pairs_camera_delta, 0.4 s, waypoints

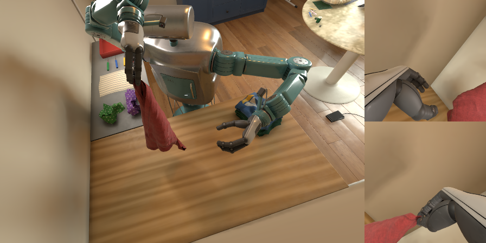R -123 -109 457, -11 89 44, 14 46 -88, 0, tips 15 38 125, 21 50 126, 4 44 124. L 132 48 600, -94 12 31, 7 -84 54, 44, tips 15 -17 124, 21 -76 125, 4 -76 126. Base. Camera 818, -12 -54 -83

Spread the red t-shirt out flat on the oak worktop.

R: position x=-2 y=+1 z=+0 rotation rx=-1.4 ry=-6.5 rz=-10.0 thumb thumb_x=+5 thumb_y=+39 thumb_z=-22 index index_x=-3 index_y=-27 index_z=-15 middle middle_x=+1 middle_y=-11 middle_z=-7 | L: position x=-10 y=+3 z=+1 rotation rx=+0.2 ry=-1.0 rz=+0.1 thumb thumb_x=+0 thumb_y=+1 thumb_z=+0 index index_x=+0 index_y=-1 index_z=+1 middle middle_x=+0 middle_y=+0 middle_z=+0 | base forward=+0 left=+0 turn_left=+0.0
